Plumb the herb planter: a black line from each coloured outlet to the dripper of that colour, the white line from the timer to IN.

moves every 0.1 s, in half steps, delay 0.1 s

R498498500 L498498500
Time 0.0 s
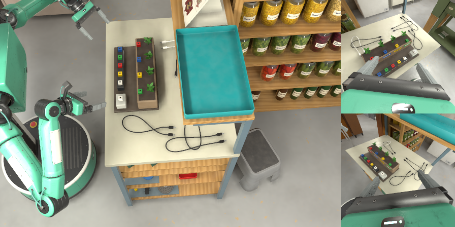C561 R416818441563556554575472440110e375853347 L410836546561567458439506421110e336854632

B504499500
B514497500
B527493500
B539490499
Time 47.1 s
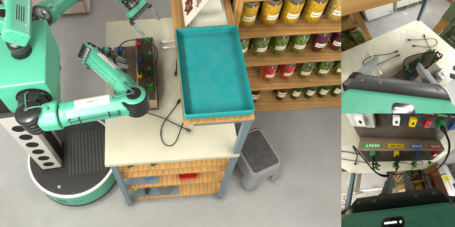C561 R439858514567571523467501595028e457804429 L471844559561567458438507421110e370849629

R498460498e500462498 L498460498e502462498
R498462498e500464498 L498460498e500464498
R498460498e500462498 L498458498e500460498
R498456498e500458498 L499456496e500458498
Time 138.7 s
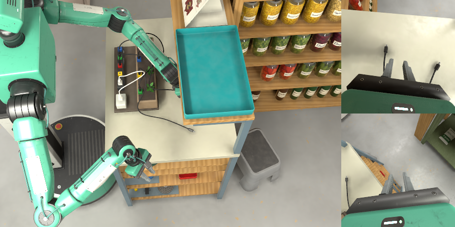C561 R470865374542588479455500411028e376846333 L519899492547588496492500400028e430835562

hold
hold
L510506514500498500497
L522514528500496500500
L536526544500492500500
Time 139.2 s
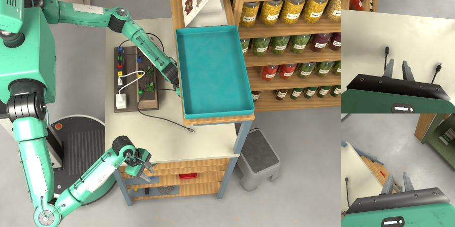C561 R470865374542588479455500411028e376846333 L520900494547588497493500400025e430835562

L543534551500490500500
L536546542500492500500
L522550528
L508540513
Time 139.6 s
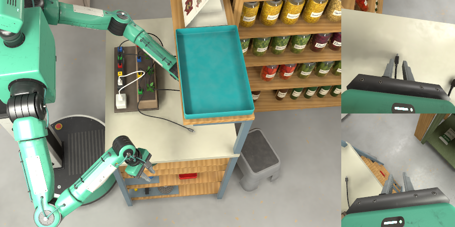C561 R470865374542588479455500411028e376846333 L528908503546589499498500400025e430837558

L501522504
L498510502
hold
hold
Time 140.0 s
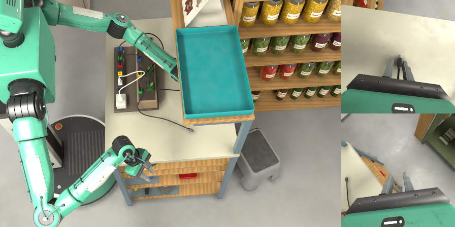C561 R470865374542588479455500411028e376846333 L529912503547588499498500400025e430839555

L498502502500500500475
L498498502
L496496497498500500500
L496494497
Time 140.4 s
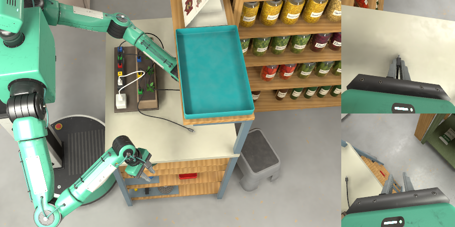C561 R470865375542588479455500411028e377846333 L529912504547588499498500400011e430839556

L496484499
L498470502
L497456504
L497454504
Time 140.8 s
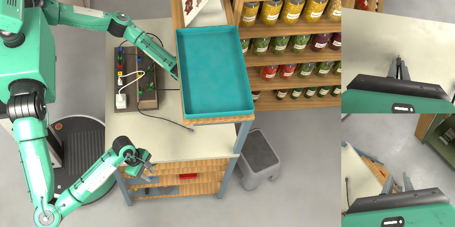C561 R470865374542588479455500411028e376846333 L529909503547588499498500400011e430838557

L498468502
L498486502
hold
L498498502
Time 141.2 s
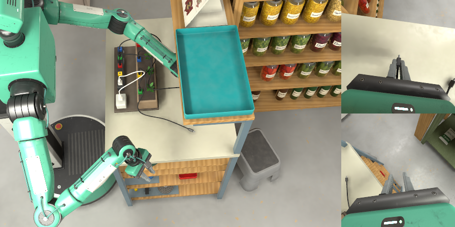C561 R470865374542588479455500411028e376846333 L529903503547588499498500400011e431835559

L498496502
L496482501
L493462505498498500500
L479436519489490492500
L463418531478478484500e477488594
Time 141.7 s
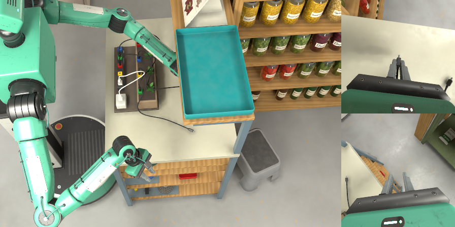C561 R470865374542588479455500411028e376846333 L529900504547588499499500400011e431834561

L446420546467470477500
L435430555460466473500
L432440560455464475500
L436444561451464476500
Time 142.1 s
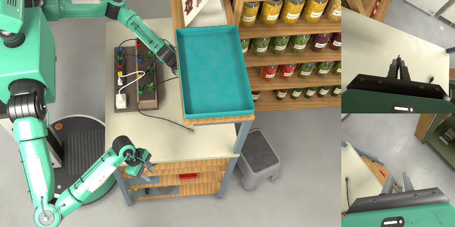C561 R470865375542588479455500411028e376846333 L519884512561579492517477404011e422835584

L440448563449466476500
L443450566445468477500
L445452568442470481500
L446452573442470485500
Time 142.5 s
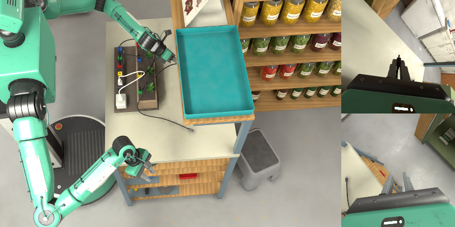C561 R470865374542588479455500411028e376846333 L506873525577562483531441425011e402843604

L448454575439472490500
L450454575438474494500
L452456577438474498500
L449458579439476505500
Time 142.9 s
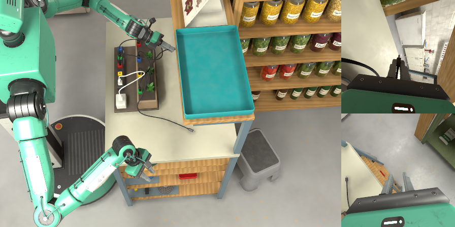C561 R470865375542588479455500411028e376846333 L495863540585547476537414465011e381847616

L445460579440478511500
L440466576441478517500
L428476570444478524500
L419486562447478528500
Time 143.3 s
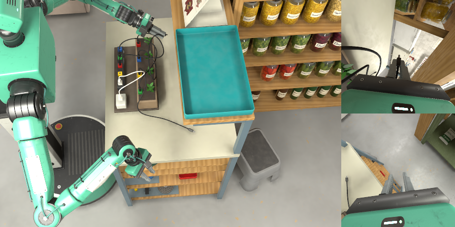C561 R470865375542588479455500411028e377846333 L486856554587541472544410506011e361843626

L413502553450478533500
L406516542452476535500
L402528529455474540500
L398538519459474542500
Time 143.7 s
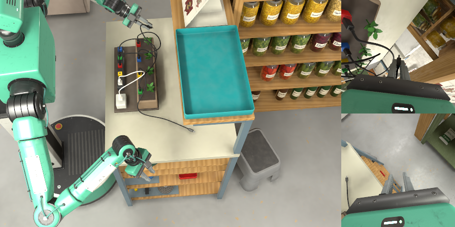C561 R470865375542588479455500411028e377846333 L466855568582549470557435550011e343828635

L397546510463472543500
L396554504465470543500
L397560500469470544500
L399566500471472542500
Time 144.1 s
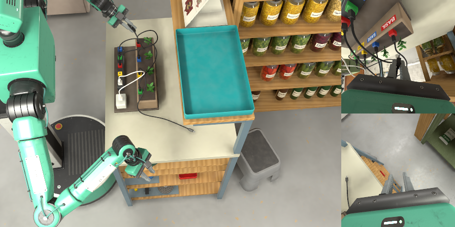C561 R470865375542588479455500411028e377846333 L445865570571563470558471576011e332808640

L409576500478476535500
L421580500486482526500
L451568501492488513500
L480548501
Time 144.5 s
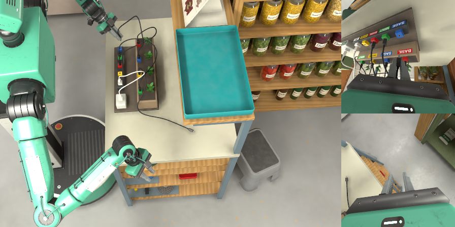C561 R470865375542588479455500411028e377846333 L426880570559575470547498588011e332796640

L494524501
hold
L498498500
hold
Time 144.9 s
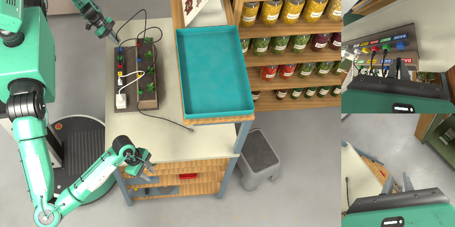C561 R470865375542588479455500411028e377846333 L424887571559575471545500589011e331800640

hold
hold
L498498498
hold
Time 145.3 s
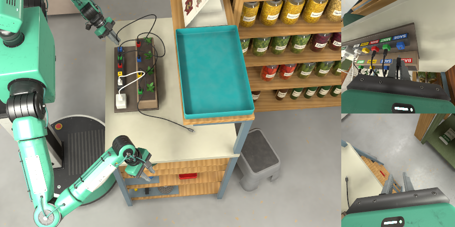C561 R470865375542588479455500411028e377846333 L424887571559575471545500589011e331800640

hold
hold
hold
hold
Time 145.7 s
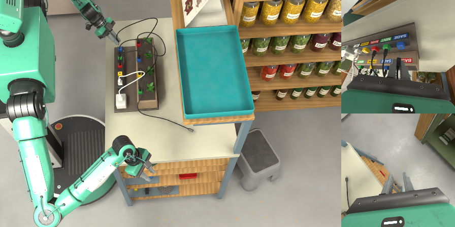C561 R470865375542588479455500411028e377846333 L424887570559575471545500589011e330801640

hold
hold
L502512500502500502500
L506526499
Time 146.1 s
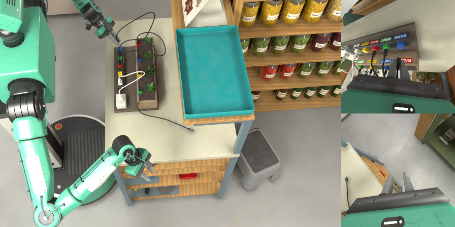C561 R470865375542588479455500411028e377846333 L424887570559575471545500589011e330801640

L504530499502500502500
L500524500
L498516500
L498514500
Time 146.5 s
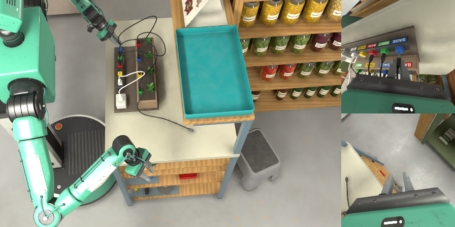C561 R470865375542588479455500411028e377846333 L425893570557577471545500589011e329810639

L498512500
L498512500
hold
hold
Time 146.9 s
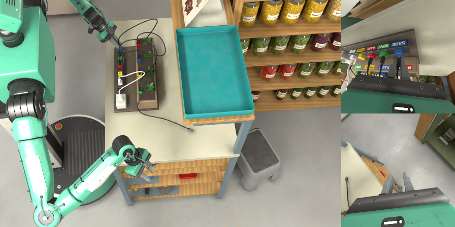C561 R470865375542588479455500411028e377846333 L425895570557577472545500589011e329812638

hold
hold
L500510500500500502500
L500518500503500505500
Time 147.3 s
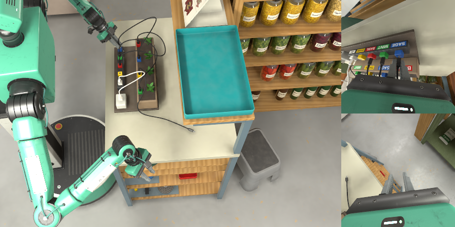C561 R470865375542588479455500411028e377846333 L425896570557577472545500589011e329813638

L502524500505500509500
L502530500506500513500
L500524500501500504500
L498524502497500495500
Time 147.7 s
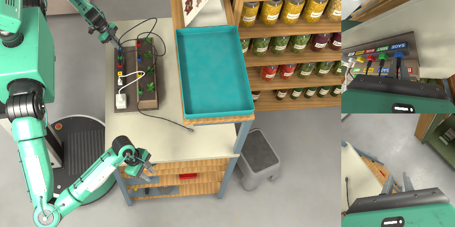C561 R470865374542588479455500411028e377846333 L425897570554580473545499589011e329816638

L497524504492498489500
L495522503492498489500
L498514502497500495500
L498506502499500504500
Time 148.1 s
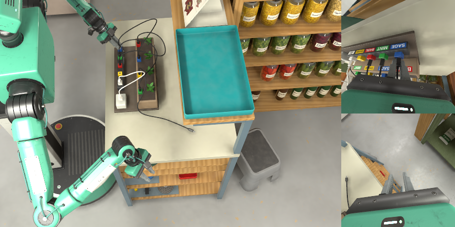C561 R470865374542588479455500411028e377846333 L425897570560574471545499589011e327814638

L498500502
L498494502
L498492500
hold
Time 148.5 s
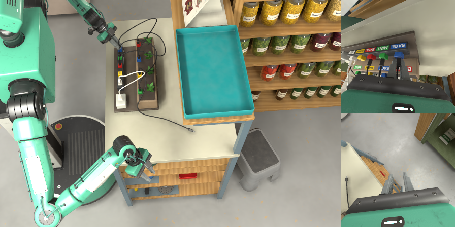C561 R470865375542588479455500411028e377846333 L425897570559575470545500589011e328813638

hold
hold
L498492502500500500517
hold
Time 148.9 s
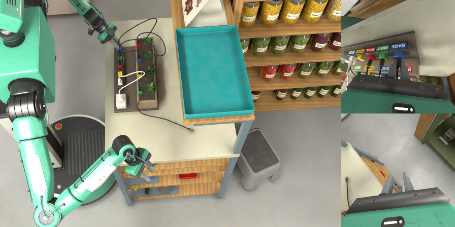C561 R470865375542588479455500411028e377846333 L425897570558576470545500589011e328814638

hold
hold
hold
hold
hold
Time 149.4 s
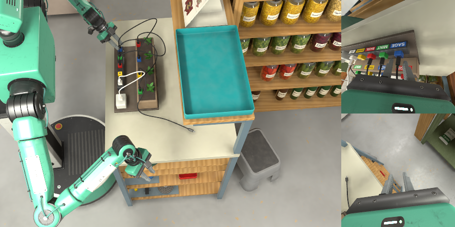C561 R470865375542588479455500411028e377846333 L425896570558576470545500589028e328813638

hold
hold
L496500497
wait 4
Le487518494
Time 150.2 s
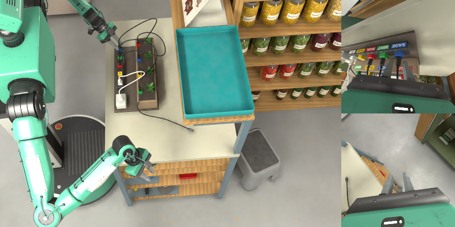C561 R470865375542588479455500411028e377846333 L425896570558576470545500589028e328813638

Le473532490
L498500502e468540485
Le466544483
Le461550478
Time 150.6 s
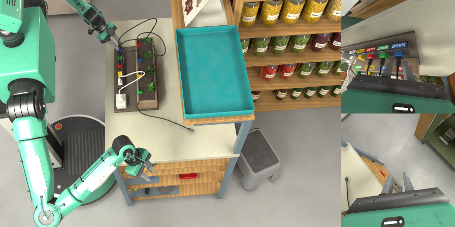C561 R470865375542588479455500411028e377846333 L425897570558576470545501589028e324818637

Le458558471
L500496500502500498500e455564467
Le456572459
L500498502e455574452
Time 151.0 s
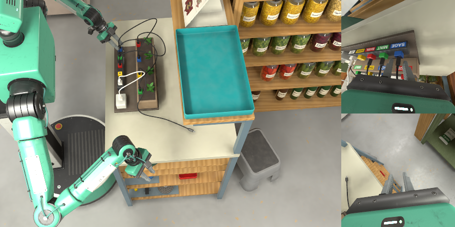C561 R470865375542588479455500411028e377846333 L425896570558576470545500589028e315829631

Le465566454
L498500500
hold
hold
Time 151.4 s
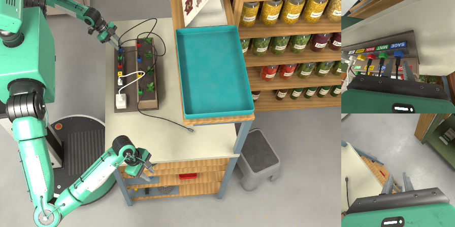C561 R470865375542588479455500411028e377846333 L425897570558576470545500589028e308841623

L487486506
L474470512e474466508
L454448523e442464493
L441428529500500498500e423450486
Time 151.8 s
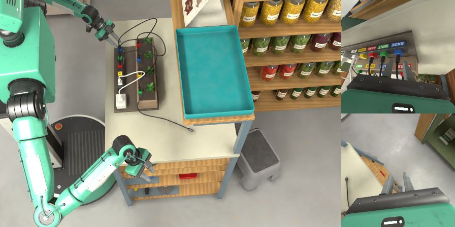C561 R470865375542588479455500411028e377846333 L421893572558576470546500589028e306838624

L449412516505506495500e437448490
L477406494509514491500e467482489
L522418463514524488500e532504517
L556434438517530484500e597492553
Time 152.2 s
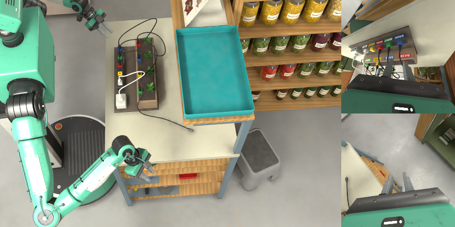C561 R470865375542588479455500411028e377846333 L414874573559575470551494586028e293830621

L560456438517528484500
L548470453512522486500
L537474459510518487500
L534474461510518487500
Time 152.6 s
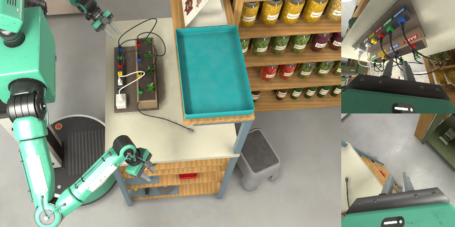C561 R470865375542588479455500411028e377846333 L426866562561572467565479573028e313827631

L538476461512520488500e572522507
L542478462514520488500e563566487
L541476460514520488500e559592471
L543474456515522484500e565600458
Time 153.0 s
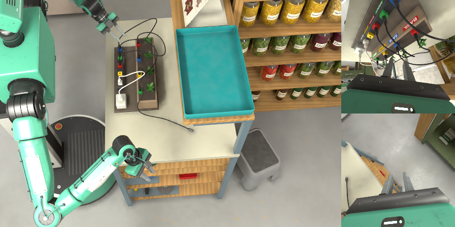C561 R470865375542588479455500411028e377846333 L434861554562570465572467561028e327831633

L557466444521530479500e592612443
L569460432528536476500e622592442
L574458425532540475500e638558449
L573462422533540473500
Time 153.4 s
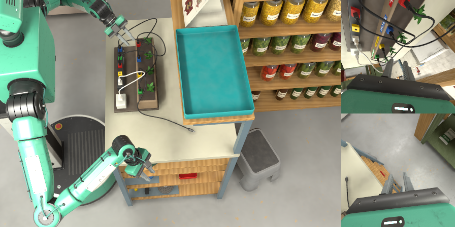C561 R470865375542588478455500411028e377846333 L447854541564567462577448536028e347852623

L565466419535540473500
L558472414537540473500
L552480411537538473500
L547488408537538473500
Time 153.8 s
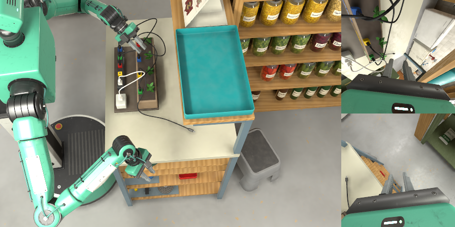C561 R470865375542588479455500411028e377846333 L462848524564566460570429497028e374856612

L539496403538540476500
L531502402540540476500
L524510400542540476500e583490434
L519516402542538478500
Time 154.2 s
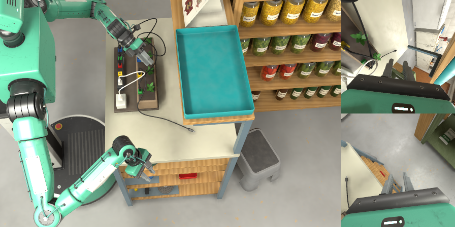C561 R470865374542588479455500411028e377846333 L470848503564566461551425457028e395854600

L521526404542538480500
L527532407541540482500
L534542412541540482500
L541548419541538484500
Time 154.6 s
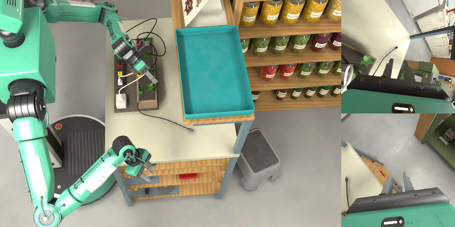C561 R470865374542588479455500411028e377846333 L476855482563569464523439424028e411850586

L546558428541538486500
L552566437541538486500
L557574446540538488500
L560578453538538490500
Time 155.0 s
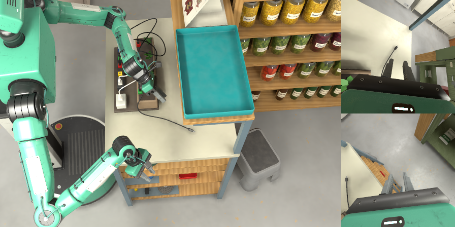C561 R470865374542588479455500411028e377846333 L487868467560573469494465407028e423843572

L564582455536536491500
L563584459534534491500
L560586463530530492500
L551582470523524495500
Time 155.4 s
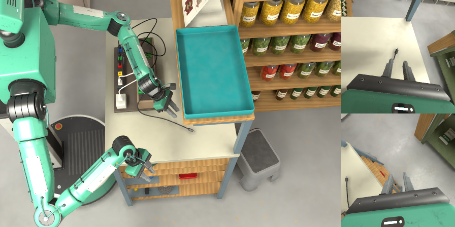C561 R470865374542588479455500411028e377846333 L501886457557578474468492406028e430838558

L534564479512514498500
L518542491
L504520499
hold
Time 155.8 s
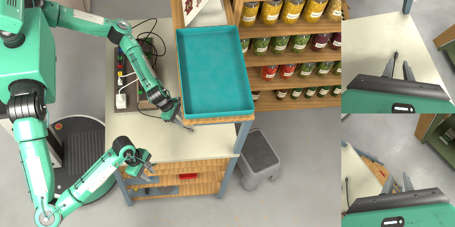C561 R470865374542588479455500411028e377846333 L508898453556579476459501409028e431838546

hold
hold
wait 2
L497498504
hold
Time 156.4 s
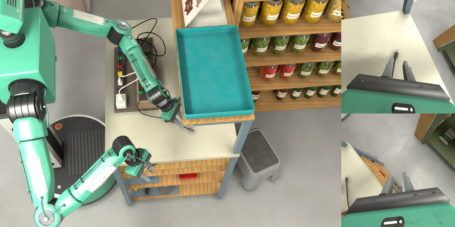C561 R470865374542588479455500411028e377846333 L508898453556579475459500409028e431839546

L497498504
hold
hold
L500498502
L508504499500502500500
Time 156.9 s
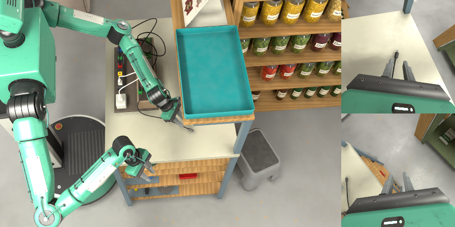C561 R470865374542588479455500411028e377846333 L508898453556579475459500409028e431839546

L519512497498504500500
L531528495498506500500
L538540492500510498500
L530546492
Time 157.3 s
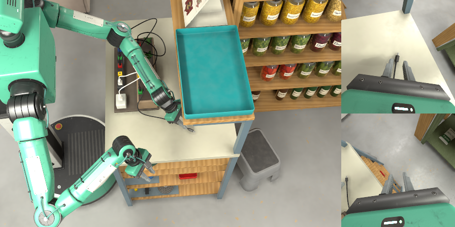C561 R470865374542588479455500411028e377846333 L513903452555579473456499410028e431839543

L517544497
L504534501
L499522504
L496510501
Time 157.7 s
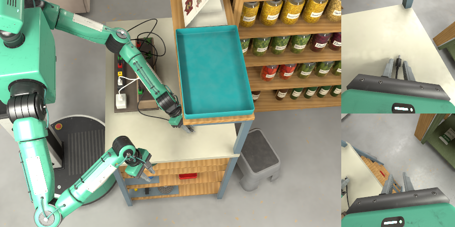C561 R470865374542588479455500411028e377846333 L517912451555579472454500411028e429842536

hold
hold
L498500502500500502485
L498498502
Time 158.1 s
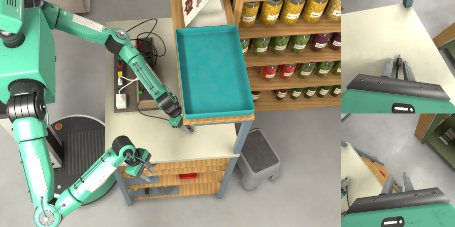C561 R470865374542588479455500411028e377846333 L517912451555578472454501411028e429842535

L496496499
hold
hold
L498496502500500500493
